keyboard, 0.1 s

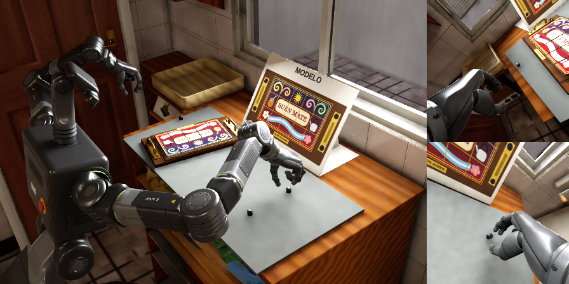R 161 870 1099, -1 100 0, 96 1 27, 31, tips 15 24 124, 24 70 125, 6 70 125, -10 40 66, -22 39 59. L -370 778 1591, 0 100 -1, -85 0 -52, 29, tips 15 -25 124, 23 -68 125, 7 -69 125, -10 -40 66, -22 -39 59. Base. Camera 1811, -4 54 84, 100 7 0

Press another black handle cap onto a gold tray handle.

R> d1 f2 w1 L> a8 f1 w9 i1 q2
